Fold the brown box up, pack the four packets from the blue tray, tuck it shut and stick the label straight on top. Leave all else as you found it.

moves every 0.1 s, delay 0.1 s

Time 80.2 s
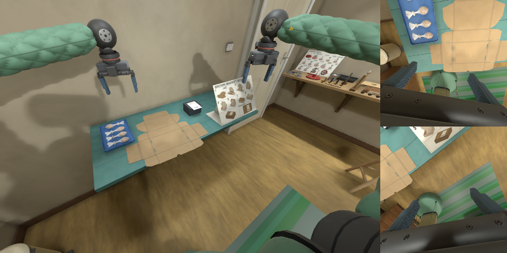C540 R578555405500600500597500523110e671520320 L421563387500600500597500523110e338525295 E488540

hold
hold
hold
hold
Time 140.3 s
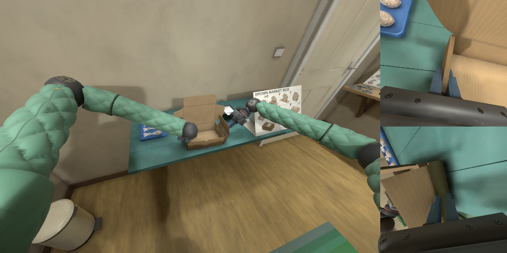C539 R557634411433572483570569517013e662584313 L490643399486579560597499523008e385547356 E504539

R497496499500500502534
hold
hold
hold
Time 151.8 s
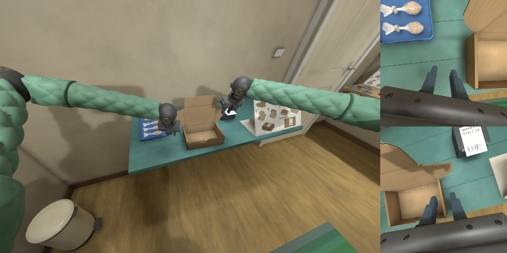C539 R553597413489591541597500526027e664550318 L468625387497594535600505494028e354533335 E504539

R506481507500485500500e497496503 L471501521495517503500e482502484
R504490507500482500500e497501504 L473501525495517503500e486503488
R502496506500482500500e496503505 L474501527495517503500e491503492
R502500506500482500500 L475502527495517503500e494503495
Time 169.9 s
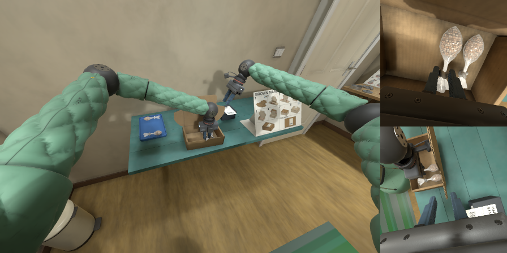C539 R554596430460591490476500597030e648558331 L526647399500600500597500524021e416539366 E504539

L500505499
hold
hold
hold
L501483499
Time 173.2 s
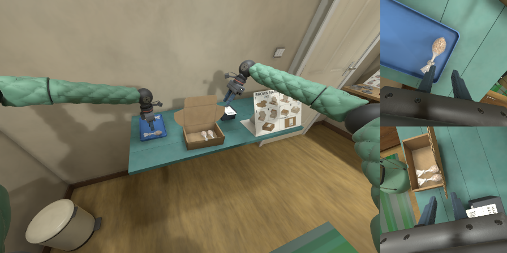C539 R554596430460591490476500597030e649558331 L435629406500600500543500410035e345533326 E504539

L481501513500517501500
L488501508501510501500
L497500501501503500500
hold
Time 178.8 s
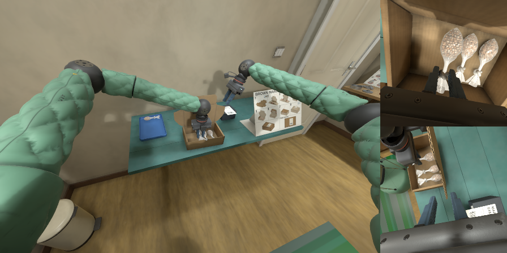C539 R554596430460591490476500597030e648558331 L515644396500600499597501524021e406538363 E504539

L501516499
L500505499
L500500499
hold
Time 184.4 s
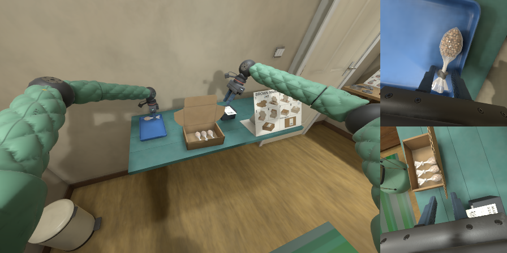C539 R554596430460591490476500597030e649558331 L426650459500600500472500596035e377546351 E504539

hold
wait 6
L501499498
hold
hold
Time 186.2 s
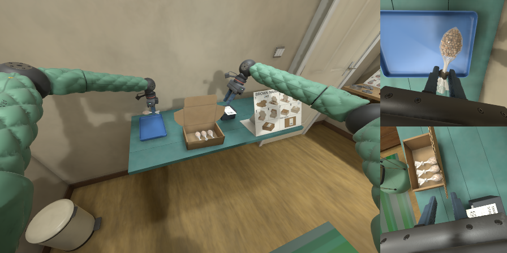C539 R555595430460591490476500597030e649558331 L432629446499600501493499600021e367533344 E504539

L516495460499519500500e490496492
L516494460499519500500e491498493
L516495458499519500500
L516494458500519500500
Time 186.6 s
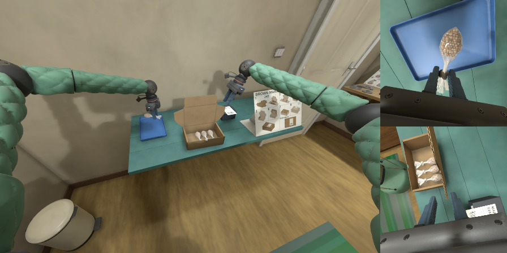C539 R554596430460591490476500597030e649558331 L440627426500600500526500597021e359528337 E504539

L517494460500518500500
L518495460499518500500e496500497
L520496462499519500500e499499499
L522496464499519500500e501500501
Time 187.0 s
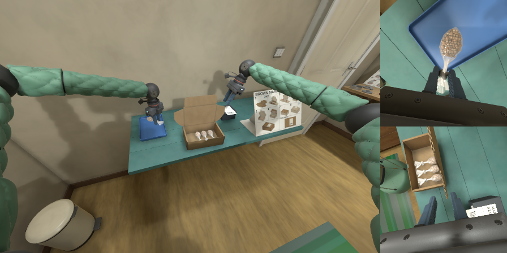C539 R554596430460591490476500597030e649558331 L447625409500600500552500585021e355527333 E504539

L525498465499518500500e504502504
L528499465500519500500e507501506
L530500468500519500500e510503509
L533500471500518500500e514502512
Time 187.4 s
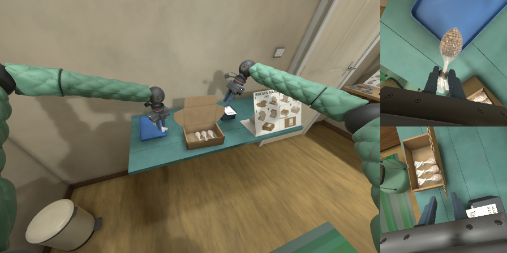C539 R554596430460591490476500597030e649558331 L457624396500600500572500570021e356525334 E504539

L539500475499518500500e523501518
L544501481499518500500e529502522
L549502491500516500500e537504526
L553503500500514500500e542505528
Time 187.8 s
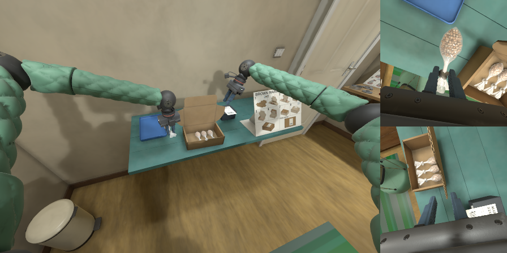C539 R554596430460591490476500597030e649558331 L473624386499600500588501547021e365524341 E504539

L554503507500512500500e546507528
L551506511500511500500e544509525
L541519512501508499500e540518522
L530532512501505499500e531525518
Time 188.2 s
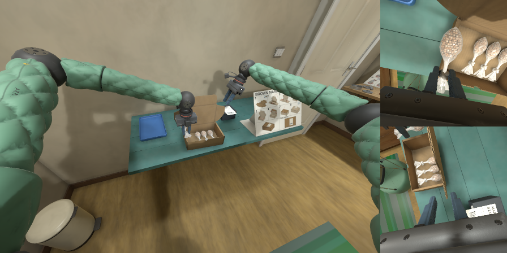C539 R554596430460591490476500597030e649558331 L496626389499600499596501529021e385525353 E504539

L515539508e521528513
L505539505
L500537502
L500530500500500500511
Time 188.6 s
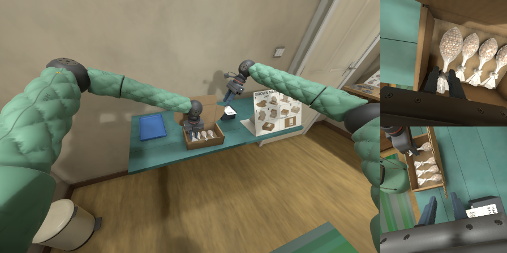C539 R554596430460591490476500597030e648558331 L504641393500600500597500524021e395534359 E504539

L501517498
L501505499
L500500499501500500500
hold
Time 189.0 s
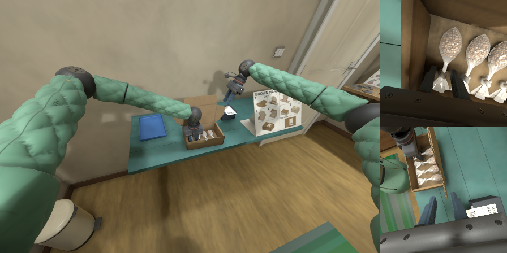C539 R554596430460591490476500597030e649558331 L504649393500600499597500524032e396540360 E504539

hold
hold
hold
L501484499e499494499
L501466499e497484497
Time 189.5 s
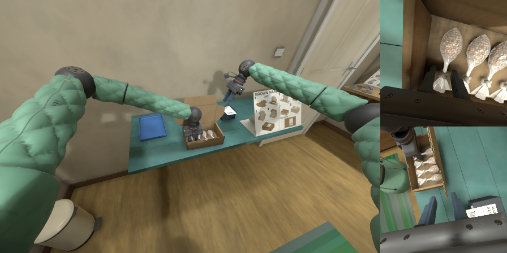C539 R554596430460591490476500597030e649558331 L504649393500600500597500524032e395538360 E504539

L502453499e494479495
L500452498e493480494
L497449500e489479492
L492450501e485480490
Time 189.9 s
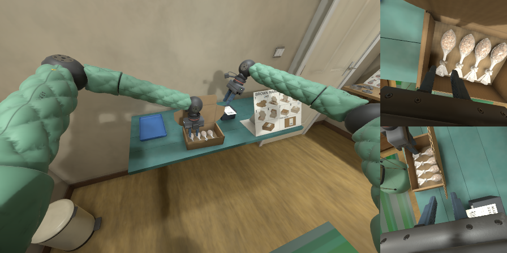C539 R554596430460591490476500597030e648558331 L503628393500600500597500524032e391526356 E504539

L484453502e481482488
L478455503e477485486
L474455503e475486484
L474457503e476487484
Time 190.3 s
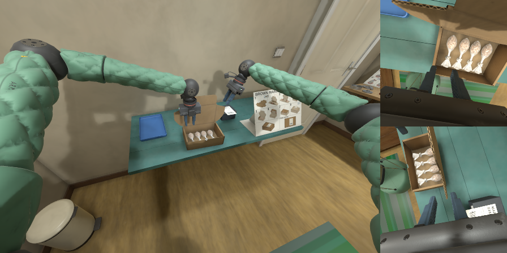C539 R554596430460591490476500597030e648558331 L497610394500600500597500524032e385518351 E504539

L477461503500503500500e479491486
L481468504500506500500e483495489
L484478506501511500500e486500492
L489487506502516499500
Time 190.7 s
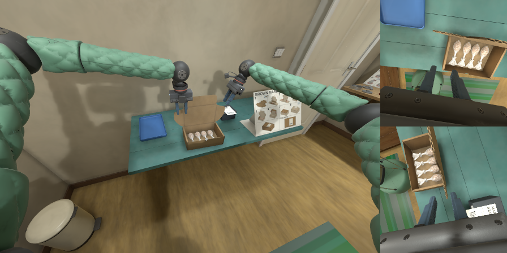C539 R554596430460591490476500597030e649558331 L485592397501600501598499518032e373512343 E504539

L493494506503518499500
L495498506503518499500
L496500506503518499500
L497500505502517499500e495509500
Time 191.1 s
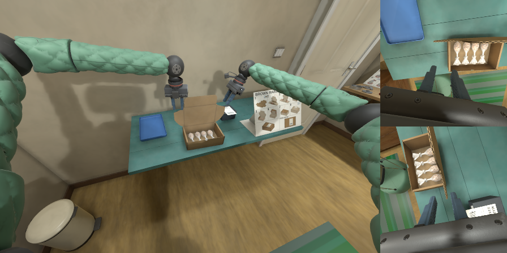C539 R554596430460591490476500597030e649558331 L482589399503600504600497493032e370514341 E504539

L498501504502517498500e496509500
L499502505503518498500
L498503505503518499500
L498502505503517499500
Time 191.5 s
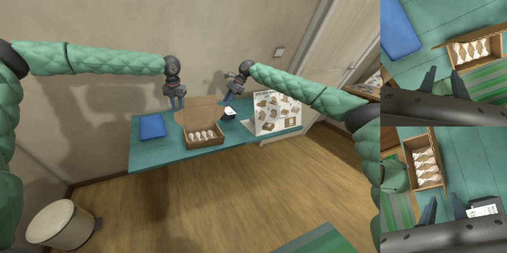C539 R554596430460591490476500597030e649558331 L481590402507600506594496467032e367516340 E504539

L499503505502517498500
L499503505502518498500
L499503505503518499500e497510501
L499503505503517499500e498509501
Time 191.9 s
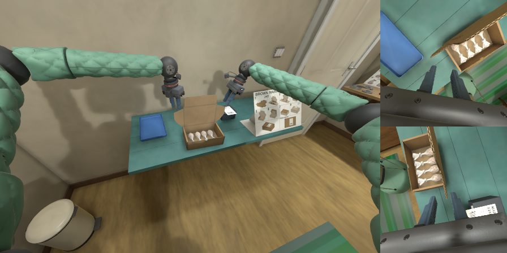C539 R554596430460591490476500597030e649558331 L479591405511599507581495442032e365520340 E504539

L499504505502517499500e498512502
L498504505502518498500e498513502
L498503505503518498500
L499503504503517498500
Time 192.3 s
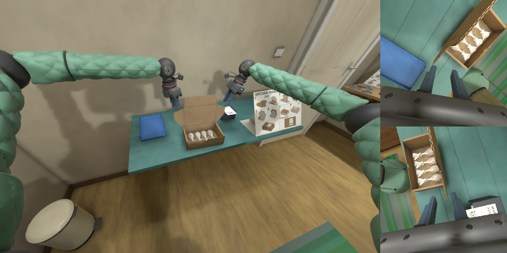C539 R554596430460591490476500597030e649558331 L478593408516598507560496420032e362524339 E504539

L500503504503518499500
L499504505502518499500
L499504505502517499500
L499503504503516498500e500510502
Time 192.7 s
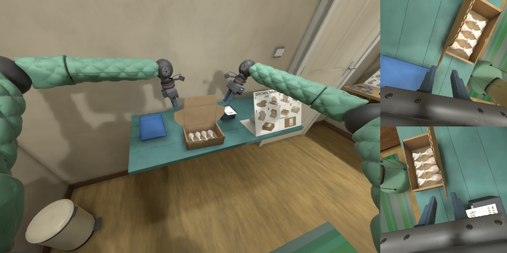C539 R554596430460591490476500597030e649558331 L477594410519598506539498408032e362527339 E504539

L500502502502510499500
hold
hold
L501500499500500500500
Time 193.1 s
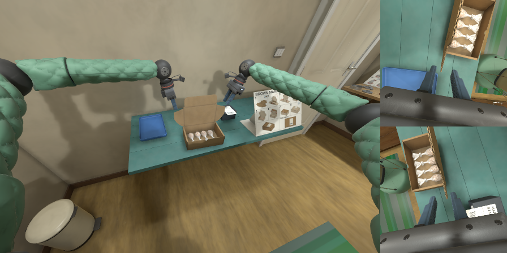C539 R554595430460591490476500597030e649558331 L477595412521598505524500403032e361528339 E504539

hold
R500502499 L501502499
R496512500500500499500 L503512500499500500500
R491522500499500499500 L505523502
R490526499e486512510 L505527502
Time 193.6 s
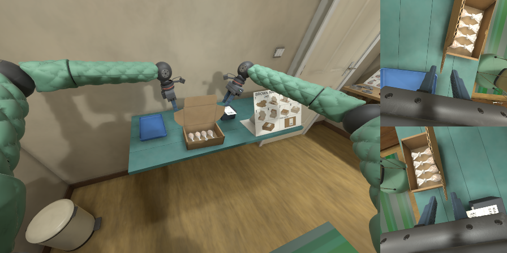C539 R552600431461591489476501597030e647560332 L478600413522598504524499403032e362531341 E504539

R491524498e489511507 L506525500
R496513497e491507506 L505513499
L503505498500500500500
R501499498 L501500498
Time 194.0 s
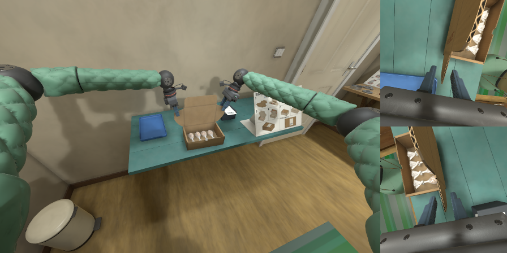C539 R550607430461591489476502597030e647563332 L479607413522598504524499403032e363534342 E504539

R500500499500500500469 L500500498500500500468
L500500499
hold
hold
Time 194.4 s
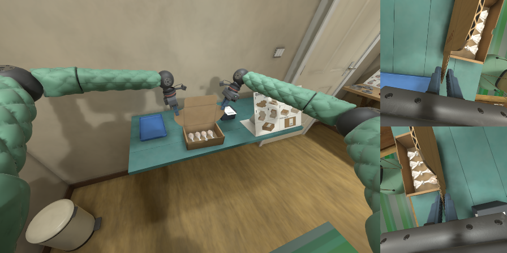C539 R549607430461592489476502597002e646563333 L479607413522597504524499403004e363534342 E504539

R501500498500502500500 L502500498500499500500
R502500496500508500500 L503500496500492500500
R502500494501515500500 L503500494500485500500
R501500492501518500500 L504500493501482500500e501497500
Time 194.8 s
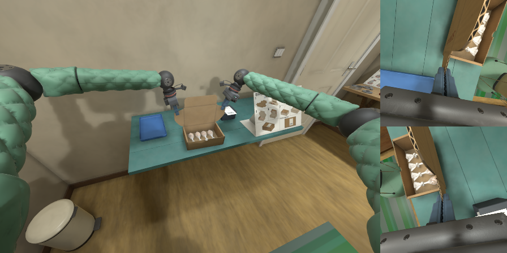C539 R550607429460592494488501599002e649563330 L480607412521598506535498406002e363534341 E504539

R501500492500519500500 L504500493501481500500
R500500493500519500500e503498498 L505500493500481500500
R499500493500519500500e503495498 L505500494500481500500
R499500493500519500500 L505500494500481500500
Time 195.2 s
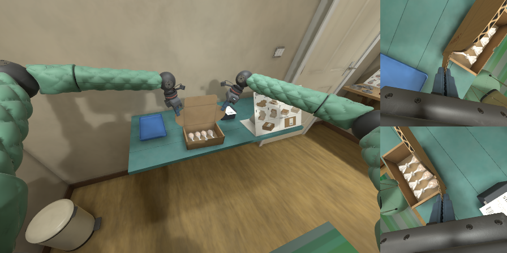C539 R549606426461592506517501598002e655560326 L481606409518597513561499420002e363530341 E504539

R499500493500519500500 L506500494500481501500
R499500493500519500500 L506500494500481501500e508495505
R498500493500519500500 L507500494500481500500
R498500493500518500500 L506500495500481500500
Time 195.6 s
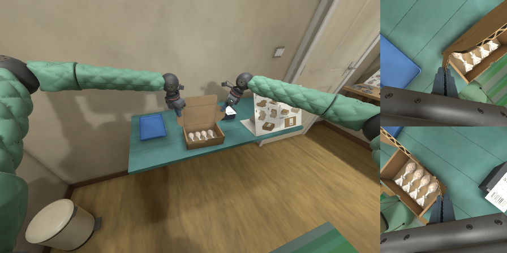C539 R549607424464592518545500589002e658559323 L483607407513597518581500441002e365527342 E504539

R497501493500518500500 L506500495500481500500
R497500494500519500500 L507500496500481500500
R497500494500519500500 L508500496500481500500e511498507
R497501493501519501500 L508501495501481501500e514497508
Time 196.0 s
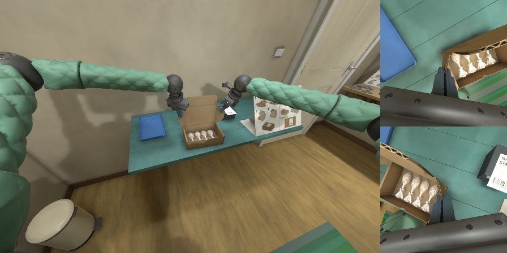C539 R547607421471592528569500572002e659558322 L485607406508597521595500468002e369525344 E504539

R497502493503518501500 L508501495503482501500e512498507
R497502492504518501500 L508502494504482500500e512500507
R497502491504518502500 L508502494504482500500e512500507
R497502492504518503500 L508502494505482500500e512500507
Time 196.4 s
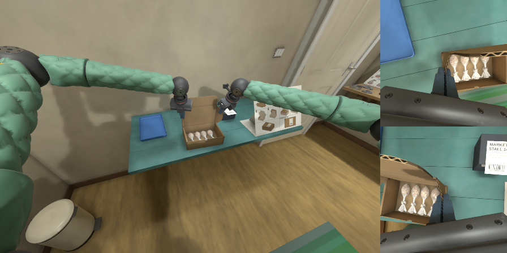C539 R545607419479589540587498550002e660558321 L488607404500596527600501495002e375523347 E504539

R498503492505517503500 L509503494506483500500
R498504490507517504500 L509504492508483500500
R498505489509515504500 L508505491510484500500
R499506488511513505500 L507506490512487500500
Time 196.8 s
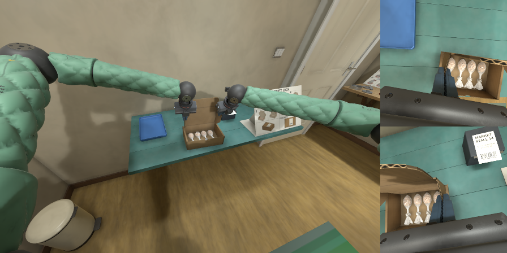C539 R544608415485584552596499529002e661560320 L491609402493593536598501518002e379522349 E504539

R500509487514510506500e503517494 L507508488515490501500
R502511486516506505500 L505511486517494503500
R504513485518502505500 L505512485518498504500e517504509
R505514487518499504500 L503513487519501505500e518505509
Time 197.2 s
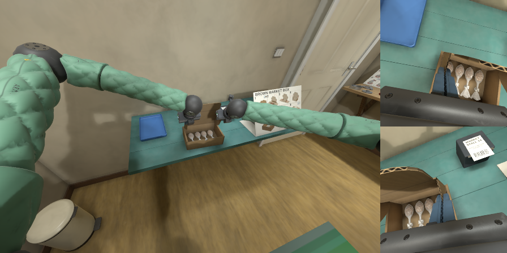C539 R544612410486570570598502517002e665567315 L494612397485582555595498530002e385522353 E504539

R505515487519499503500 L503515487518501505500e519508510
R504516488518499503500 L502515488518501505500
R504515490517498503500 L501514489517501505500
R503510493511498501500 L501509493511501504500
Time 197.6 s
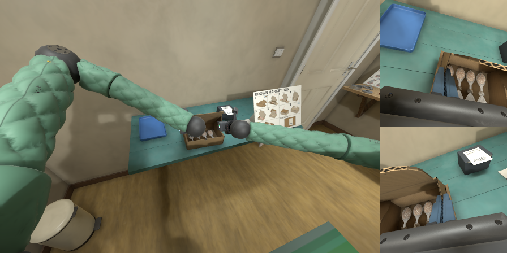C539 R545618405480544588598503521002e671582303 L494619392481560577596497526002e397525359 E504539

hold
hold
hold
L501500499500499500520
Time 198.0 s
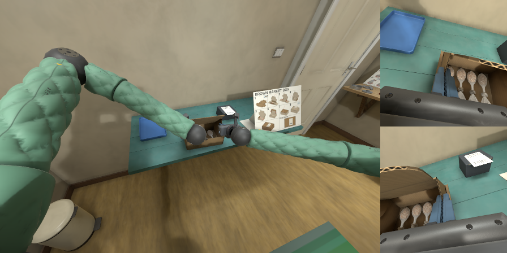C539 R546619404479541589598502522002e671583302 L494620391480558579597498526002e398526359 E504539

hold
L501500499500500500500
hold
L501499497
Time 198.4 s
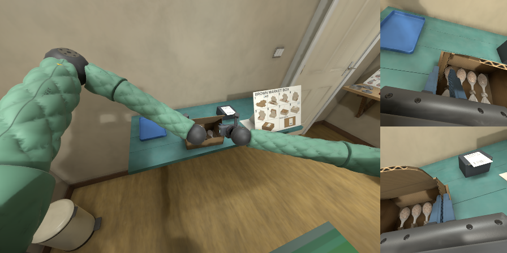C539 R546619404480541589598502522002e671583302 L494620391480558579597498526022e398526359 E504539

L504491487e502495500
L507483477499502502500e504488499
L508481476496506506500e503483497
L507483481494510509500e501480494
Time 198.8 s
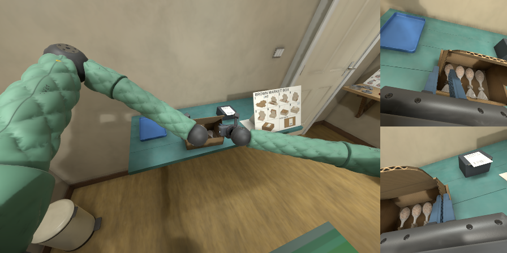C539 R546620404480540589598502522002e671584302 L497614384481559579598503521022e400520359 E504539

L506485487493511510500
L505487490492511511500
L505488491491512511500
L506489491492512511500
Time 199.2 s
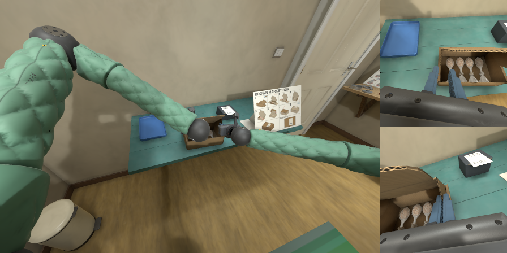C539 R546619404480541589598501522002e671583302 L499608379485566574598520503022e400510356 E504539

L506488491492512511500e501479493
L505489492492512511500
L505489492492512511500
L506489492492512511500
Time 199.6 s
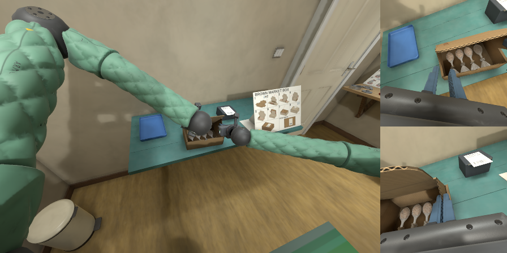C539 R546620405480541589598501522002e671584302 L501603376487572568592535481022e401501353 E504539

L507489493492512511500
L507490494492512510500
L508491496493512510500e502488495
L509491498493513510503e503488495
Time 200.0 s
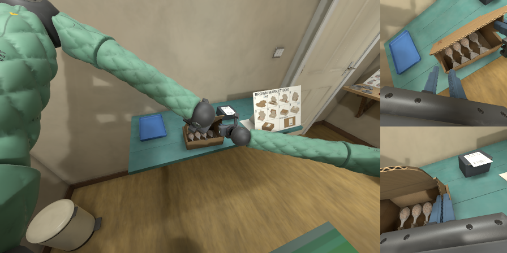C539 R546620405480541589598501522002e671584302 L503599374487577562581544462022e402495351 E504539

L509492500493513509500e502491495
L510492502492514508500e501493496
L511493503492514508500
L512493505493514508500
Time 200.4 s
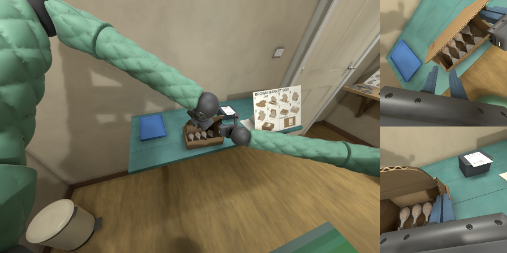C539 R546620405480541589598502522002e671584302 L507595375489582555565548441025e404489348 E504539

L513494506493514508500
L514494507493514508504
L514495507493515507500
L513495507493515507500
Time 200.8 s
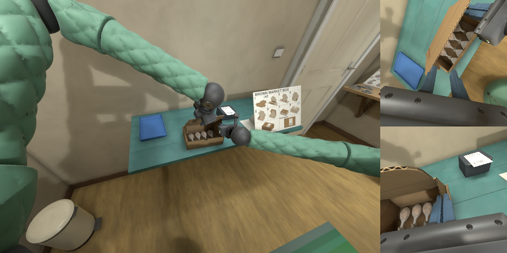C539 R546620405480541589598502522002e671584302 L512593378490587548544547424029e407487348 E504539

L512494507493514508500e507501502
L513494506494513507500e509502503
L509496503496509504500e504503503
hold
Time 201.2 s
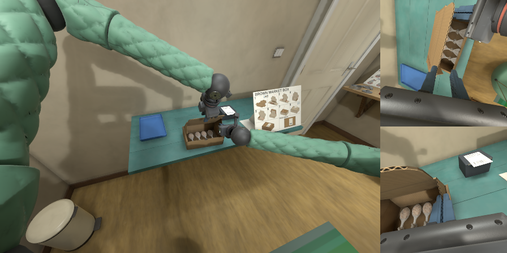C539 R546619404480541589598502522002e671584302 L517590381490591541523543412029e410486348 E504539

L501501499
L501501499
hold
hold
L500507504
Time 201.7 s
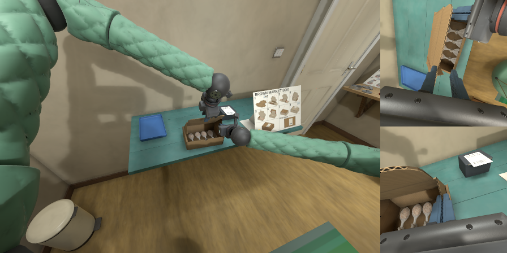C539 R546620404480541589598502522002e671584302 L517590381490591541521542412029e411486348 E504539

L499514509
L498517511500501500500
L498515510501501500494
L499512503
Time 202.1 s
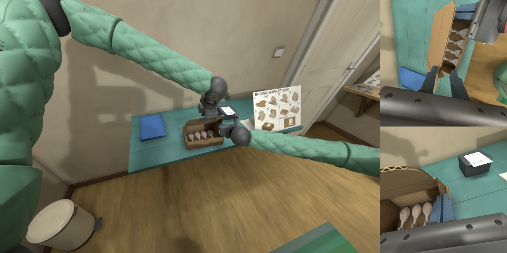C539 R546620404480541589598502522002e671584302 L516596386491591541521542412029e410491351 E504539

L502509496500500500489
L503508493
R501501499 L503511492500500501497e505506504
L502514492501500501500e507507505
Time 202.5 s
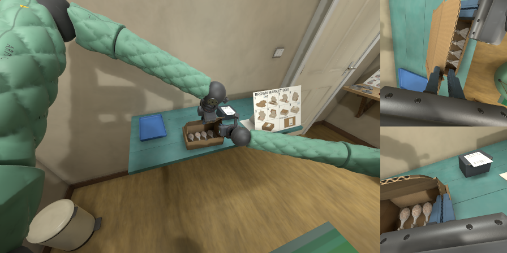C539 R546620404479540589598502522002e671584302 L517599385491591541521542412019e411492351 E504539

L502516494502500500500e506509506
L501517496503500500500
L501516497503500501500
L500511498
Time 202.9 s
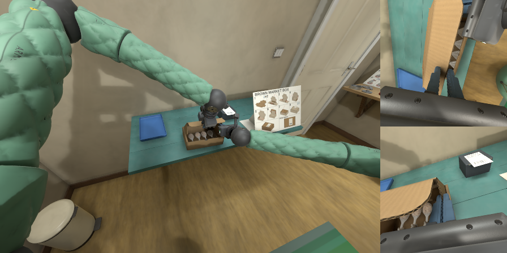C539 R546620405479540589598502522002e671584302 L517605383490589545520546413016e414493353 E504539

hold
hold
hold
R501501499499501500518
